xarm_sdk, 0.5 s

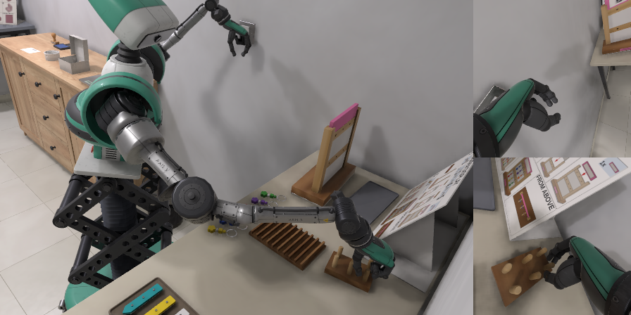R 647 -511 49, 0 0 -100, 100 -9 0, 22, tips 15 28 124, 23 65 125, 6 65 125, -10 41 66, -22 39 59. L 445 424 331, 6 -2 -100, -100 5 -6, 21, tips 15 -29 124, 24 -65 125, 7 -65 125, -10 -40 66, -22 -39 59. Base. Camera 192 -1067 738, 16 84 -52, 99 -14 6
right.set_servo_cartesian([647.5, -510.9, 49.4, -180.0, 0.1, 84.8])
right.set_gripper_position(194)
right.move_thumb(14.6, 28.2, 124.2)
right.move_index(23.3, 65.1, 125.4)
right.move_middle(6.5, 65.1, 125.5)
right.move_ring(-10.1, 40.5, 65.7)
right.move_little(-21.6, 39.0, 59.5)
left.set_servo_cartesian([445.2, 423.7, 330.9, -176.3, -1.1, -92.9])
left.set_gripper_position(186)
left.move_thumb(15.1, -28.9, 124.2)
left.move_index(23.7, -65.0, 125.3)
left.move_middle(6.7, -65.0, 125.1)
left.move_ring(-10.0, -40.4, 66.2)
left.move_little(-21.6, -39.5, 59.2)
base.move(0.0, 0.0, 0.0)

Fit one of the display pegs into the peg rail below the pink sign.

right.set_servo_cartesian([647.5, -510.9, 49.6, -180.0, 0.1, 84.8])
right.set_gripper_position(50)
right.move_thumb(14.7, 36.2, 124.2)
right.move_index(23.4, 55.9, 125.5)
right.move_middle(6.5, 54.7, 125.6)
right.move_ring(-10.2, 40.6, 64.9)
right.move_little(-20.8, 38.6, 59.3)
left.set_servo_cartesian([445.1, 423.7, 330.9, -176.3, -1.2, -92.9])
left.set_gripper_position(184)
left.move_thumb(15.3, -29.0, 124.3)
left.move_index(23.3, -64.6, 125.3)
left.move_middle(6.7, -64.5, 125.0)
left.move_ring(-10.1, -40.5, 65.7)
left.move_little(-21.5, -39.5, 59.0)
